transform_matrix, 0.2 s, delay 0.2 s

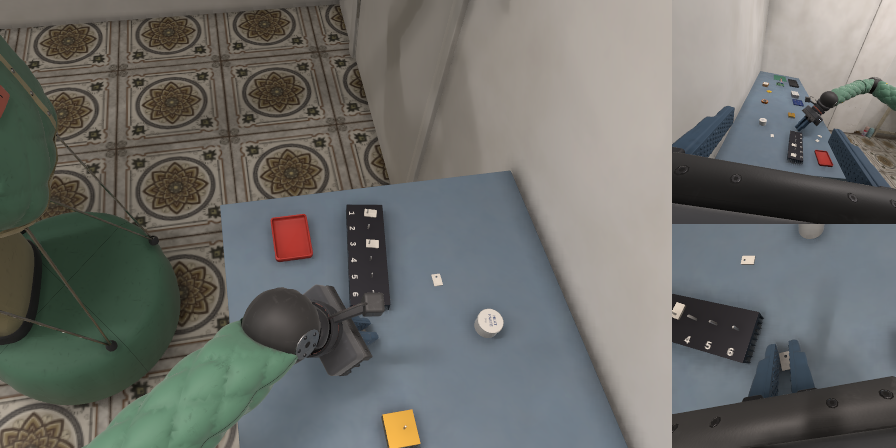R 669 -465 19, 58 18 -80, 30 -95 0, 13. L 829 -4 312, -6 -100 -7, -100 7 -3, 110. Camera 544 -732 778, 13 51 -85, 98 -17 5
right matrix: 0.760 0.298 0.578 0.669 0.236 -0.955 0.181 -0.465 0.606 -0.001 -0.796 0.019; gripper: 0.013
left matrix: -0.030 -0.997 -0.064 0.829 -0.070 0.066 -0.995 -0.004 0.997 -0.026 -0.072 0.312; gripper: 0.110

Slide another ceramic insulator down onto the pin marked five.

right matrix: 0.770 0.251 0.586 0.679 0.196 -0.968 0.156 -0.435 0.607 -0.005 -0.795 0.065; gripper: 0.000
left matrix: -0.031 -0.997 -0.064 0.829 -0.069 0.066 -0.995 -0.004 0.997 -0.027 -0.071 0.313
